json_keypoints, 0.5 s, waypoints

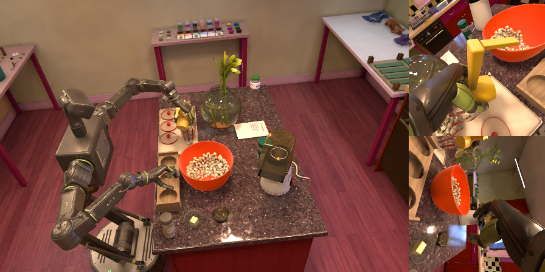R 471 -235 1168, 71 -7 -70, 34 91 25, 42, tips 15 19 124, 24 75 125, 6 76 125, -10 40 66, -21 39 59. L 491 263 1104, -16 -19 -97, -96 25 11, 67, tips 17 -6 125, 21 -88 126, 4 -89 125, -13 -90 121, -28 -85 109. Base. Camera 671 -1177 2267, -3 75 -66, 100 -2 -7
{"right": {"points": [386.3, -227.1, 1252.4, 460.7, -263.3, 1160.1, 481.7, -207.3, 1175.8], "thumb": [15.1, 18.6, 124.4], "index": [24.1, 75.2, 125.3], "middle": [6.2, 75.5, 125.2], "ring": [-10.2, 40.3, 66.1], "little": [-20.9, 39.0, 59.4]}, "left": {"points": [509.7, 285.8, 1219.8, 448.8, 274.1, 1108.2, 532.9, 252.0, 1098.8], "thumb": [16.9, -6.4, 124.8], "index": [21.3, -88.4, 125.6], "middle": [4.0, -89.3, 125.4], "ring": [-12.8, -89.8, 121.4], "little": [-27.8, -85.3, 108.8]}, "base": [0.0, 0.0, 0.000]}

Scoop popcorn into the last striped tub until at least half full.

{"right": {"points": [386.7, -228.0, 1252.2, 461.0, -264.3, 1159.8, 482.1, -207.9, 1175.6], "thumb": [15.2, 18.0, 124.4], "index": [24.1, 75.0, 125.3], "ring": [-10.4, 40.4, 65.7], "little": [-21.2, 39.0, 59.6]}, "left": {"points": [522.0, 337.6, 1198.5, 459.0, 286.3, 1102.9, 529.1, 265.7, 1096.0], "thumb": [16.8, -37.6, 120.7], "index": [20.9, -71.9, 125.4], "middle": [4.3, -80.1, 124.6], "ring": [-12.5, -85.5, 121.7], "little": [-27.9, -85.3, 108.8]}, "base": [0.1, 0.1, 0.000]}
